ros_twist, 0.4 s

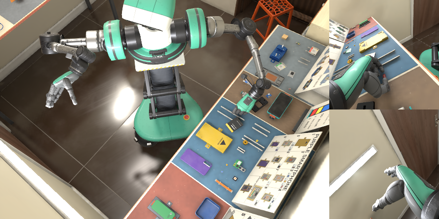R 437 -415 469, 92 -8 -38, -14 -98 -12, 96, tips 15 -12 123, 21 106 124, 4 106 125, -13 107 122, -28 104 102. L 340 388 -3, -17 -17 -97, -69 73 -1, 9, tips 18 -30 106, 18 -64 108, 6 -44 74, -10 -40 66, -22 -39 59. Base. Camera 1074 10 1461, -48 -1 -88, 12 99 -8

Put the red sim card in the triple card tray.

right_twist: {linear: {x: 0.000, y: 0.000, z: 0.000}, angular: {x: 0.00, y: 0.00, z: 0.00}}
right_gripper: {position: 0.096}
right_thumb: {thumb_x: 0.000, thumb_y: 0.000, thumb_z: 0.000}
right_index: {index_x: 0.000, index_y: 0.000, index_z: 0.000}
right_middle: {middle_x: 0.000, middle_y: 0.000, middle_z: 0.000}
right_ring: {ring_x: 0.000, ring_y: 0.000, ring_z: 0.000}
right_little: {little_x: 0.000, little_y: 0.000, little_z: 0.000}
left_twist: {linear: {x: 0.000, y: 0.000, z: -0.002}, angular: {x: 0.00, y: 0.00, z: -0.01}}
left_gripper: {position: 0.005}
left_thumb: {thumb_x: 0.000, thumb_y: -0.014, thumb_z: -0.001}
left_index: {index_x: -0.001, index_y: 0.015, index_z: 0.001}
left_middle: {middle_x: 0.000, middle_y: 0.000, middle_z: 0.000}
left_ring: {ring_x: 0.000, ring_y: 0.000, ring_z: 0.000}
left_little: {little_x: 0.000, little_y: 0.000, little_z: 0.000}
cmd_vel: {linear: {x: 0.000, y: 0.000}, angular: {z: 0.000}}
